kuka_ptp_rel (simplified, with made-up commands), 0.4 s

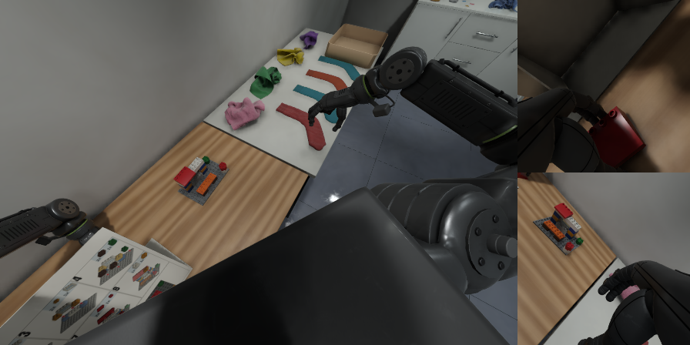R joints 120 108 -113 126 100 -65 -23, 365 -370 292, 0 0 -100, 76 65 0, 54, tips 13 6 105, 20 73 105, 6 73 105, -8 34 55, -18 33 50. L joints 75 48 -126 63 125 -77 -157, 394 385 11, 0 0 -100, 93 37 0, 60, tips 13 -3 104, 20 -76 105, 5 -75 105, -9 -34 55, -18 -32 50. Torso joints 765. Base. Camera 112 -31 659, 45 -22 -86, -45 -90 0

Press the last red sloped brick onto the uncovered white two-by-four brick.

R: PTP_REL {A1 0.00, A2 -0.12, A3 -0.03, A4 -0.05, A5 -0.01, A6 0.03, A7 0.06}
R: GRIP(54.1)
L: PTP_REL {A1 -0.06, A2 -0.07, A3 0.04, A4 -0.17, A5 0.04, A6 -0.08, A7 -0.08}
L: GRIP(37.4)
L: SET_thumb({thumb_x 0.3, thumb_y -12.6, thumb_z -0.1})
L: SET_index({index_x 0.0, index_y 12.7, index_z 0.0})
L: SET_middle({middle_x 1.0, middle_y 12.1, middle_z -0.6})
